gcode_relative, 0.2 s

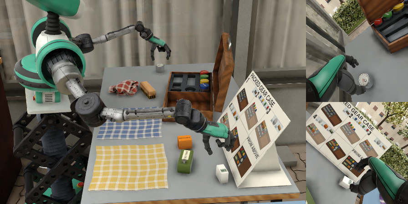R 503 -701 947, 16 -2 -99, 98 -12 16, 47, tips 15 16 125, 24 78 126, 7 78 126, -10 40 66, -22 39 59. L 655 306 911, 4 -2 -100, -96 27 -5, 69, tips 14 -5 124, 24 -89 125, 6 -89 125, -10 -41 66, -22 -39 59. Base. Camera -50 -1663 1702, 28 84 -46, 94 -33 -3

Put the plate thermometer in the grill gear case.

T1 G91 G1 X4.5 Y-8.1 Z-15.4 A0.0 B0.0 C0.0 S47.0
T2 G91 G1 X1.0 Y0.0 Z-1.6 A0.0 B0.0 C0.0 S69.3
